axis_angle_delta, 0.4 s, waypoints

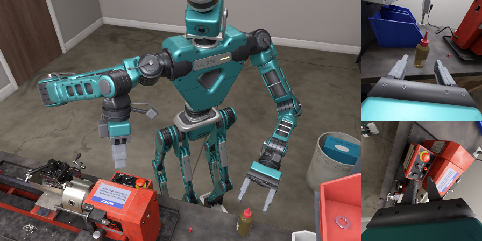R 341 -424 257, 25 -18 -95, 96 -7 27, 28. L 518 -88 70, 53 -79 -29, -83 -56 0, 67. Camera 863 -481 826, -69 31 -66, 43 90 -2

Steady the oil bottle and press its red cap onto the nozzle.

right position: 4.9 7.5 -0.1; rotation: 0.37 -0.14 -0.92 26.0
left position: 0.0 0.0 0.0
